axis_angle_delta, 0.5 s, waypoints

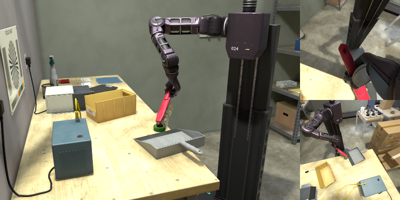R 300 -310 148, 11 -55 -83, -61 62 -49, 0, tips 13 27 103, 17 39 103, 4 37 102, -10 44 101, -24 48 90. Camera 1487 415 556, -78 -55 -30, -58 82 0

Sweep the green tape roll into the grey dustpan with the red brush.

position: -1.5 0.7 0.1; rotation: 0.54 -0.29 0.79 0.5; thumb: 0.2 2.5 -0.9; index: -0.1 -1.4 -0.7; middle: 0.1 -0.9 -0.6; ring: 0.1 -0.5 -0.3; little: 0.2 -0.2 -0.1
